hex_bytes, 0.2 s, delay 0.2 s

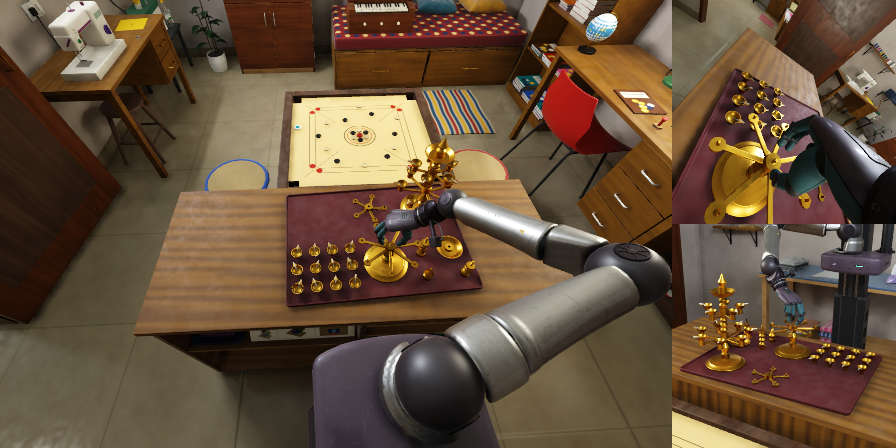R 171 785 493, -5 100 1, -97 -5 23, 36, tips 15 22 124, 24 73 125, 6 74 125, -10 41 65, -22 39 59. Base. Head -6 54. Camera 1712, 0 81 58, 100 0 0

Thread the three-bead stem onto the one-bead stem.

7DA77C7D47FE81D4DA93C800800800800800800800800800800800800800800800800800800800800
